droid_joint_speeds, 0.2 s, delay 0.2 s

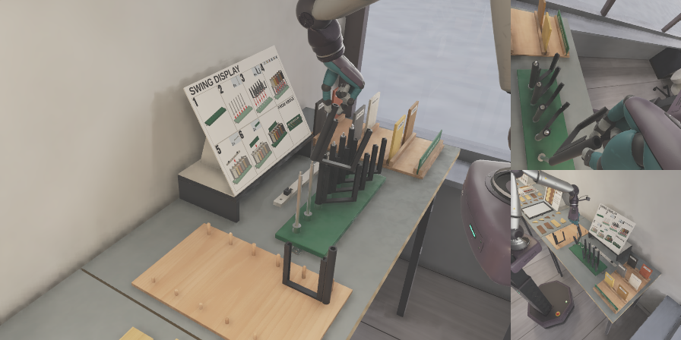R joints 7 28 -24 95 -10 75 132, 418 -233 324, 19 7 -98, -90 -38 -20, 3, tips 17 34 124, 16 60 125, 7 45 62, -10 43 56, -22 42 51. Torso joints 830. Base. Camera 393 773 773, 17 -83 -53, -98 -21 1

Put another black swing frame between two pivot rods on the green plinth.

[0.01, 0.02, 0.00, 0.05, 0.00, -0.07, 0.00, 1.00, 0.000, 0.000, 0.000, 0.000, 0.000, 0.000, 0.000, 0.000, 0.000, 0.000, 0.000, 0.000, 0.000, 0.000, 0.000, 0.000, 0.000, 0.000, 0.00]
